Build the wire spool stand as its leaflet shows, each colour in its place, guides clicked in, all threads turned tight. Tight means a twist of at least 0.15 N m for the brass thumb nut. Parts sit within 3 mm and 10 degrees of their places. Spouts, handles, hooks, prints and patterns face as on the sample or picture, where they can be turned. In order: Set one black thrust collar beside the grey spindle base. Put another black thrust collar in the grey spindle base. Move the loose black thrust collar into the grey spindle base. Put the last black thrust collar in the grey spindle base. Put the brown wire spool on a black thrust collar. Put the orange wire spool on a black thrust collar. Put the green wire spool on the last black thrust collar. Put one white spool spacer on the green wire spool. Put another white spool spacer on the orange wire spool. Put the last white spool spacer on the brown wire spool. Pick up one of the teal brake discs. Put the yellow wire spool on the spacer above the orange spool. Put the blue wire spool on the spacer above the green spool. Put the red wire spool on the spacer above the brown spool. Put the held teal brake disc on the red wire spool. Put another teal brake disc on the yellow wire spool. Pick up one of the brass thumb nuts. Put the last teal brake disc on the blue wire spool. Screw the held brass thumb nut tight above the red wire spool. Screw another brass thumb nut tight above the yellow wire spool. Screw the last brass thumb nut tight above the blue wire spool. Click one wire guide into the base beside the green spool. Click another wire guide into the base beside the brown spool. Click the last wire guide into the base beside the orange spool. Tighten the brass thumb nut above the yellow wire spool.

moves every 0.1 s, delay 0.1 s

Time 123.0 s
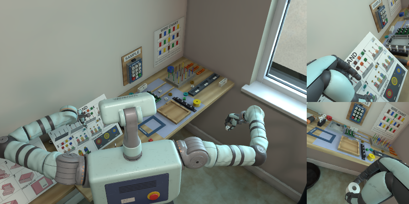C542 R599817540471595489465500594009t513524604i513554605m506538553e603770454 L409792531529595509527501404022t513485605i513437606m505464563e346748456

B486548462
B487542466
B489536471
B491530476
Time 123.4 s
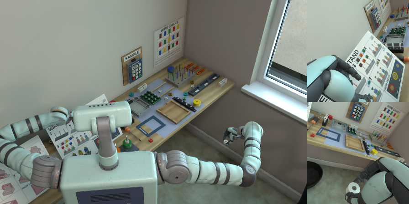C542 R592817517470595493475500597009t513524604i513554605m506538553e588770432 L402792529530595506516501401022t513485605i513437606m505464563e332748461

B493523482
B495516487
B497509493
hold
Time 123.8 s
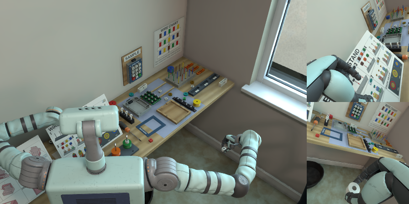C542 R589817509470595494479500598009t513524604i513554605m506538553e581770423 L399792529531595504512501401022t513485605i513437606m505464563e326748463

hold
hold
hold
hold
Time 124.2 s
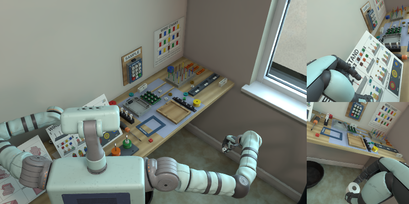C542 R590817509470595494479500598009t513524604i513554605m506538553e581770423 L401792529530595504512501401022t513485605i513437606m505464563e326748463

hold
B500503497
B498515486
B496530471
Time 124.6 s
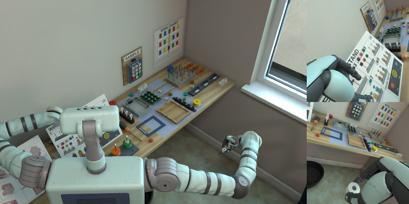C542 R590818506469595494481500598009t513524604i513554605m506538553e578770420 L401792530530595504510501401022t513485605i513437606m505464563e324748465

B495542460
B495548455
B495547456
B496539464
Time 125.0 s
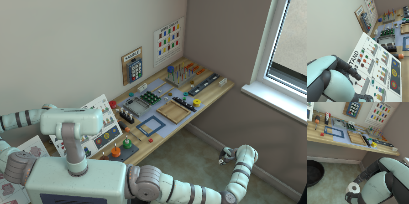C542 R578816484470595498494500600009t513524604i513554605m506538553e559770401 L394792532531595500497501400022t513485605i513437606m505464563e312748478

B498524477
hold
hold
hold
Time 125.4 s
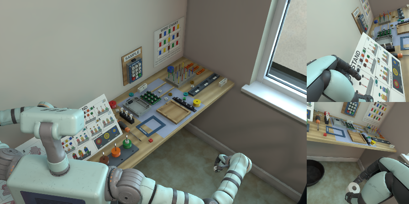C542 R577817479469595499498500600009t513524604i513554605m506538553e552770397 L394792534531595498493500400022t513485605i513437606m505464563e310748484

hold
hold
hold
hold
